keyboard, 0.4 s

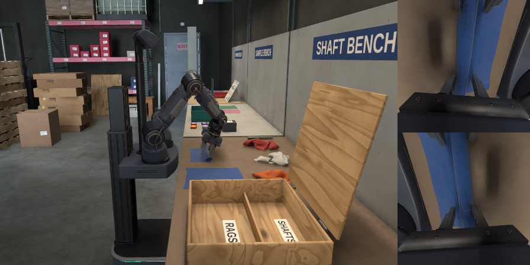R 39 549 1752, -35 94 0, 94 35 1, 41. L 38 549 1894, -34 94 0, -94 -34 -2, 40. Base. Camera 1374, 0 23 97, 100 1 0

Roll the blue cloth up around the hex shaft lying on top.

R> d1 x40 L> d1 x40
